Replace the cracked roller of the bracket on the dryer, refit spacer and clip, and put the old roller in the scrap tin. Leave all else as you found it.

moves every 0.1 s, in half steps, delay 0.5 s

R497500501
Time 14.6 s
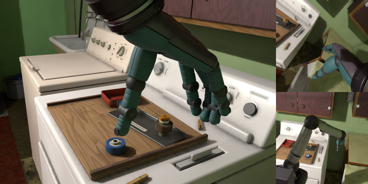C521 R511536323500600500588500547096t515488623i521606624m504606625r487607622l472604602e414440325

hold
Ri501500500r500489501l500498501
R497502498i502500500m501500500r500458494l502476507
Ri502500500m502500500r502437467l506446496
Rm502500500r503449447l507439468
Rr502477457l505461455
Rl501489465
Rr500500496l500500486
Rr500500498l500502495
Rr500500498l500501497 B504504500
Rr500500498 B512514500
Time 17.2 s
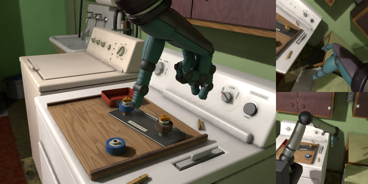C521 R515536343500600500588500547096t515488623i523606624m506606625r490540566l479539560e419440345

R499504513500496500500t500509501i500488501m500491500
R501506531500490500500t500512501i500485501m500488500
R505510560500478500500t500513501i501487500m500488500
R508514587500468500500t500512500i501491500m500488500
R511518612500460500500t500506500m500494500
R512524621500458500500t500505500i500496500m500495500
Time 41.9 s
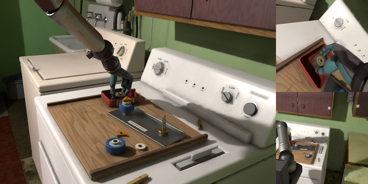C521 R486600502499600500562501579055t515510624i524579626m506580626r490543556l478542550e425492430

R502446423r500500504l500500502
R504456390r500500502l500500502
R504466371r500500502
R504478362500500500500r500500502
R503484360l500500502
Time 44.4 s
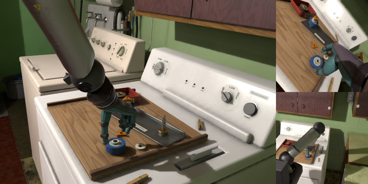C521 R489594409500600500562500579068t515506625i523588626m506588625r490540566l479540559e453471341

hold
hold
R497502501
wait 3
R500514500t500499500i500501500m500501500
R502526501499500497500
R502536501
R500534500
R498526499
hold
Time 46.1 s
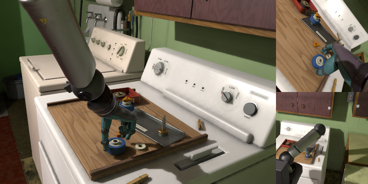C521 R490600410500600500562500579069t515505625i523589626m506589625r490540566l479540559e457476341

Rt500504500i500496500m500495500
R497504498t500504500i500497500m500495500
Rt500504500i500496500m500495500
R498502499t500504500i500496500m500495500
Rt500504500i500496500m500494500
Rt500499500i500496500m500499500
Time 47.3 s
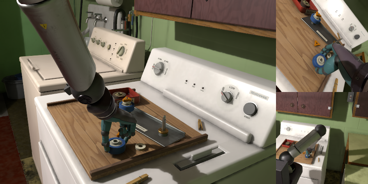C521 R489601410500600500562500579054t515510625i523580626m506579626r490540566l479540559e457477340

R573426546t501519498i499491499m500490498r500500497l501500498
R592432556i499490499r500500497l501501498
R603446565l501501498
R609456568r500500497l500500498
R609466568l500500498
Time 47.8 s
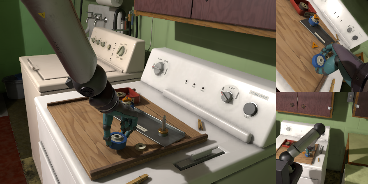C521 R493594412500600500562500579051t515512624i524578625m506578625r490540563l479540557e454471344

R603476562r500501497l500500498
R580488550
R557498534l500501498
R529502518r499501499
hold
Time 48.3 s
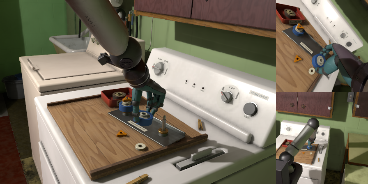C521 R512583424500600500562500579051t515512625i524578626m506577625r490540560l479540554e453468357

hold
R499500497r500501499
hold
hold
hold
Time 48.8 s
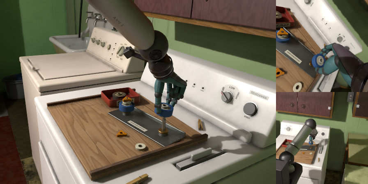C521 R526581433500600500562500579051t515512625i524578626m506577625r490541557l478541551e457474369

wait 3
R498500499499500497500
R498502499497500496500
R498502499497500494500
hold
R498504499497500494500
R498506499496500491500
R498510499494500490500
R498514499496500491500
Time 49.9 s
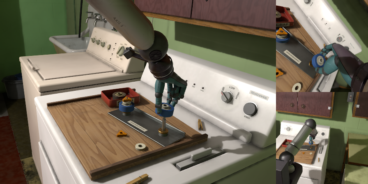C521 R527581433501600500562499579051t515512625i524578626m506577625r490542556l478541551e456474369

R498524499497500494500
R498532499
R498538499
R499536497
R497538496
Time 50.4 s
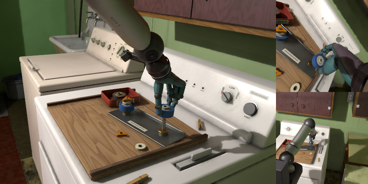C521 R527582433507600497562498579051t515512625i524578626m506577625r490542556l478541551e456473372

R497536496
R498534499
R498528499
R498518499
hold
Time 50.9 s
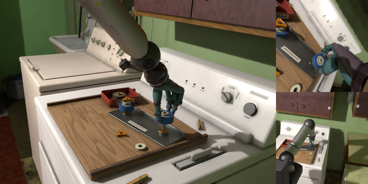C521 R527588433509599495562498579051t515512625i524578626m506577625r490542556l478541551e458477372

hold
hold
Rt500514498i499493499m500493499
Rt500505500i500498500m500498500
R498498499t500499500i500501500m500501500
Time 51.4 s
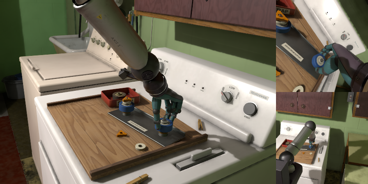C521 R527595433509599495562498579051t515512625i524578626m506577625r490542556l478541551e460481372

R499496497t500497500i500503500m500503500
R499486497t500495500i500505500m500505500
R499472497t500494500i500508500m500509500r500500503l500500503
R498456499t500498500i500506500m500507500r500499504l500499503
R497446498m500504500r500498507l501498506
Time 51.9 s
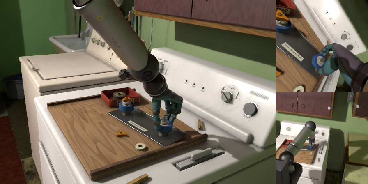C521 R527595433509599496562498579053t515510625i524578626m507578626r490542556l478541551e460481372

R491446492t500502500r500499505
R481456480501500503500r500499505l500500503
R458474456502500505500r500500502l500500502
R436492434503500506500r500500502l500500502
R423522420505500507500
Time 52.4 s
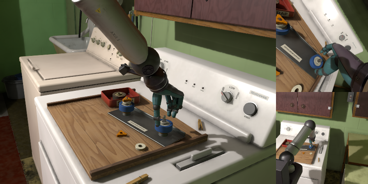C521 R527588433509599496562498579066t515506625i524586626m507587626r490541561l478540555e458477372

R422548419504500509500
R434578433504500509500
R451592452504498509500
R470586472
R486564485502500505500
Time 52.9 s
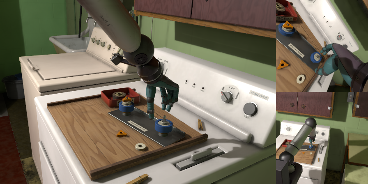C521 R518584423506600497562498579065t515507625i524587626m507587626r490540566l479539559e454469361

R494536494
hold
hold
hold
hold
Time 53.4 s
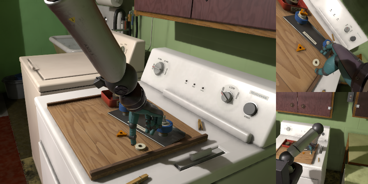C521 R508600414501600500561500579065t515507625i524587626m507587626r490540566l479539559e460479348

Rt500504500i500496500m500495500
hold
Rt500504500i500496500m500495500
Rt500504500i500496500m500495500
Rt499504500i500496500
Rt499500500i500500499m500499500
Rt500504499i500498499m500497499r500500498l500500499
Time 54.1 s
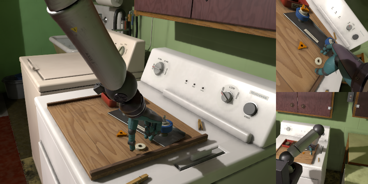C521 R508602414500600499562501579061t515509625i524585626m507584626r490540566l479539559e460481348

Rt500502500i500499500m500500499r500500501l501500500
Rt500504500i500497501m500498500r500500499
Rt500500501i500499500m500501500r500500501l500500501
Rt500499500
Rt500499500m500501500
Ri500501500
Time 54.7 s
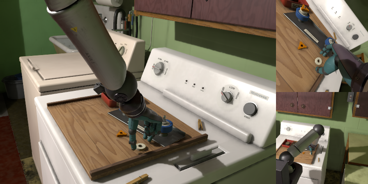C521 R508602414500600499562501579048t515515624i524579625m506578625r490540565l479539559e460481348

hold
R498502499t500505500i500495500m500495500
R498508499502500501500i500495500
R498512499t500505500m500495500
R498518499503500499500t500505500i500496500m500495500
R498518499t500504500i500496500m500495500
Rt500505500i500496500m500495500
R498508499500500500500t500505500i500496500m500495500
Ri500496500m500495500
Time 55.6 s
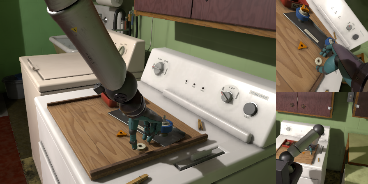C521 R508602414500600500562500579040t515519625i524574625m506574625r490540566l478539560e461482347

Rt500506499i500496500m500495500
Rt500507499i500496500m500495500
Rt500502499i500496500m500501500
Ri500496500
Rt500505499i499500500m500498499
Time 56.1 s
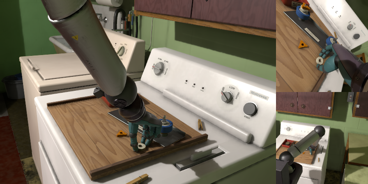C521 R508604413500600500562500579029t515524625i524568625m506567625r490540566l478539560e462484347

Rt500507499m500496499r500500498l501500498
R498502499i500500499r500500497
R498490499l501500497
R501472503i500498500r500500497
R509442512500504500500
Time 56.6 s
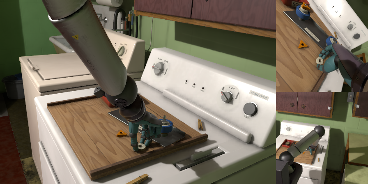C521 R508604414500600500562500579027t515523624i524564625m506566625r490540566l478539560e462484347

R522418526500506500500r500501498l500501498
R544410548500508500500
R561416564500508500500
R572434575500508500500e481470607
R574452576501508498500
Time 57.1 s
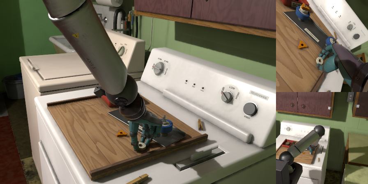C521 R508602414500600500562500579025t515525624i524565625m507565625r490540563l479539556e460480348

R560476564501506498500
R540496543
R520506521
R508506507500502500500
hold
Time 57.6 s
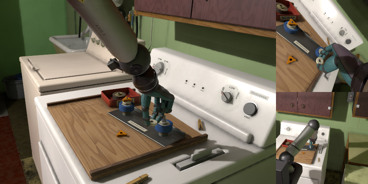C521 R519585425499600500566500575025t515525624i524565626m507565625r490541561l479540555e456471366

hold
hold
hold
hold
hold
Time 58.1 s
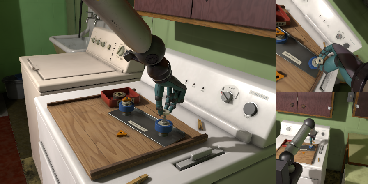C521 R527584433500600501568500573025t515525624i524565626m507565625r490541561l479540555e456474373

R497506496
R497512496
R497518496
R499522497
R498524499
R498524499
R498522499
R499518497
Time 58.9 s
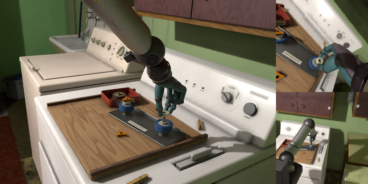C521 R526585433499600500568500573025t515525624i524565626m507565625r490541561l479540555e457475372

R498514499
hold
hold
hold
R498498499t500504499
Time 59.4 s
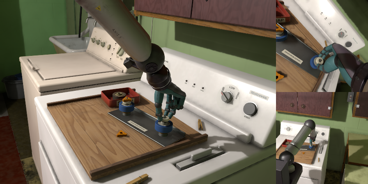C521 R526590433499600500568500573025t515525624i524565626m507565625r490541561l479540555e459478372

Rt500501500i500499500m500499500
R499498497t500499500i500501500m500501500
R499498497t500497500i500504500m500503500
R499488497t500495500i500506500m500505500
R497476498t500489500i500514500m500514500r500500502l500500502
R494464499t500493500i500511500m500512500
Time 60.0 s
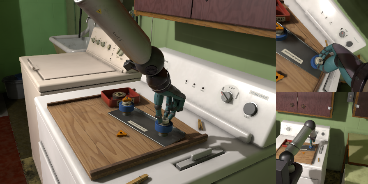C521 R526591433499600500568500573025t515524624i524565626m507565625r490541561l479540555e459479372

R488462498
R465472497500502500500r500500502l500500502
R440488496500506500500
R411508496500508500500r500500502
R391524494498508499500l500499501
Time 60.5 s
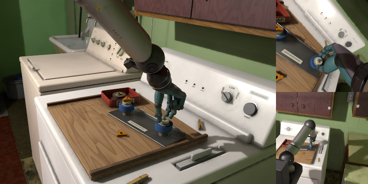C521 R527589433500600501568500573038t515518625i524572626m507571626r490541561l479540555e458477372

R383542492498508499500r500499501
R385554493500508500500r500499501
R401566493500508500500l501499501
R419574493500508500500
R446566495500506500500
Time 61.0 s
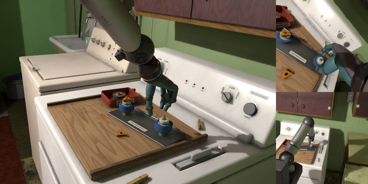C521 R516584432500600501570500571050t515514625i524579626m507579626r490541565l478540558e452468372

R470552497500504500500
R488530498
hold
hold
hold
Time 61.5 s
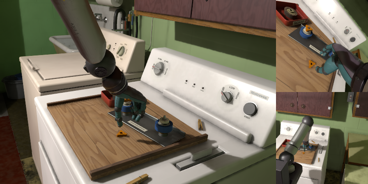C521 R495597431500600500575500567050t515514625i524579626m507579626r490540566l479539560e454471373

hold
hold
hold
R497508498t500505500i500495500m500495500
R497512498
R497518498t500505500i500494500m500494500
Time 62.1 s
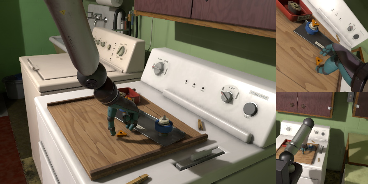C521 R492602431500600500575500566050t515514625i524579626m507579626r490540566l479539560e456473373

R499516497t500504500i500494500m500494500
R499512497t500504500i500494500m500494500
Rt500504500i500494500m500494500
Rt500505500i500494500m500494500
R498506499t500506500i500494500m500494500
R498506499500500500500t500506500i500494500m500494500
Rt500503499i500493499m500494499
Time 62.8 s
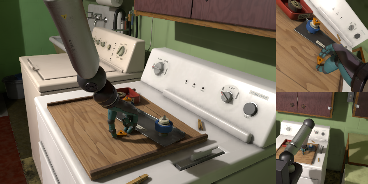C521 R492604431500600500575500566035t515520625i524570626m507570626r490540566l479539560e457475373

Rt500506499i500497499m500498499
R498504499t500509498r500500498l500500498
R497494498r500500497l500500497
R501478498
R514452499t501508499i499497499m499497499r500500497l500500498
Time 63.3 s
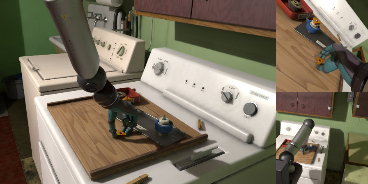C521 R492604431500600500576500566027t515521625i524563626m507563626r490540566l479539560e457475374

R533430498
R560422499r500501498l500501498
R582424500
R602436502
R609446502r499501499l500501499
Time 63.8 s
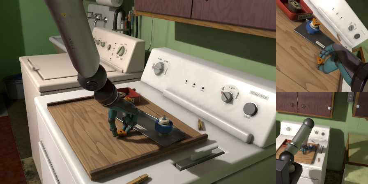C521 R493601431500600500575500566026t515523625i524564626m507564626r490540563l479539557e455473374

R609462502
R600474501
R578492500
R551504499
R523508499
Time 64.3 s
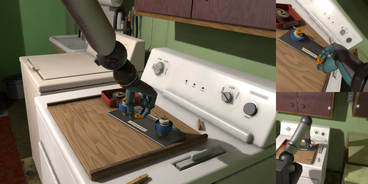C521 R510586432500600500575500566026t515523625i524564626m506564626r490541561l479540555e450466375

hold
R501502498
hold
hold
hold
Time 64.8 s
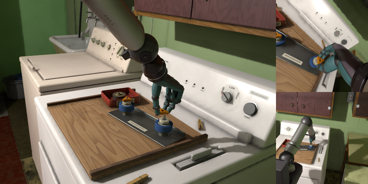C521 R526584432500600500575500566026t515523625i524564626m506564626r490541560l478541554e454471377

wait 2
R500506500
R500510500t501506499
R502514501
R500516500l501500501
R498518499
R497518498r500500501
R498518499t500506499
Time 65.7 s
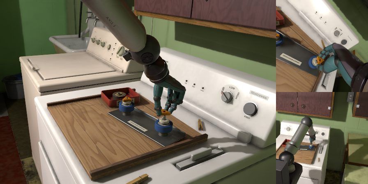C521 R526585432500600500576500566026t515523625i524564626m506564626r490541560l478541554e454472377

R498516499
hold
hold
hold
Rt501514497i499494498m500494497l500499500
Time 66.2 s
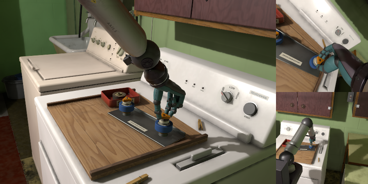C521 R526588432500600500575500566026t515523625i524564626m506564626r490541561l479541555e455475378

R499508497t502525493i498489496m500489495r500500499
R498514499t503535487i498484494m499485493r500501498l500500498
R498522499r500501497
R498532499l501501498
R497538496r500501497l500501498
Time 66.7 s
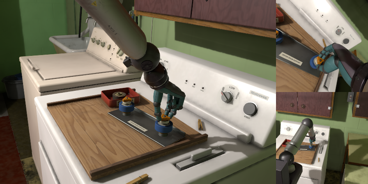C521 R526589432500600500576500566026t515522625i524563625m506563625r490541561l479540555e456475378

R497540496
hold
hold
hold
hold
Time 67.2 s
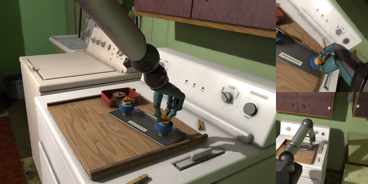C521 R527590433501600500576499565024t515522624i524561624m506561623r490542558l479541553e457477378

R494522494
R494512494
R494502494
R496494495
R496494495
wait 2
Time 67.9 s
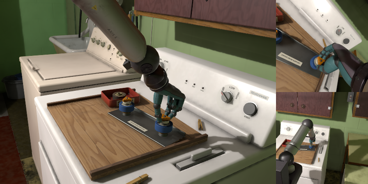C521 R527590433501600500576499566024t515521624i523560624m506560622r490543557l478541552e457477378

hold
R497498496t501518496i499492498m500493498
R499500497t500499500i500499500m500499500
Rt500498500i500502500m500502500
Rt500496500i500504500m500504500
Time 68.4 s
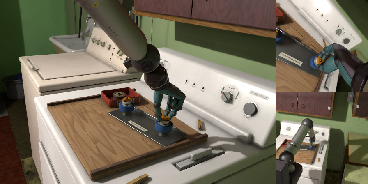C521 R527590433500600500575500566024t515523624i524561625m506562623r490543557l478541552e456476377

R497490498t500493499i500512500m500511500r500499502l500500502
R497476498t500483499i500523500m500523501r500497503l501498503
R495456497i500522500m500522501r500497504l501498504
R490442494t500491500r500499505l500499502e467454509
R474424485r500500504l500500502e452434500
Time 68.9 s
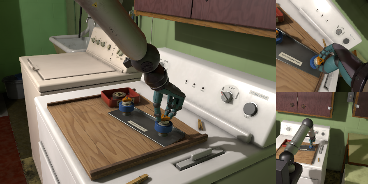C521 R527589432500600500576500566028t515520625i524563625m506563624r490543557l478541552e456476377

R454416476r500501503l500500502e441420487
R434420467r500500502
R428434462r500500502l501500502
R436456466r500500502
R453476474l500500502
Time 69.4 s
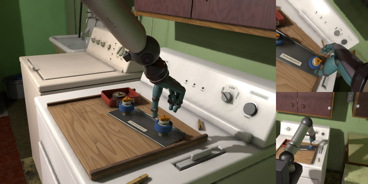C521 R526583432500600500576500566069t515504624i524588625m506587625r490540561l478539555e453471377

R474492485l500500501
hold
hold
hold
hold
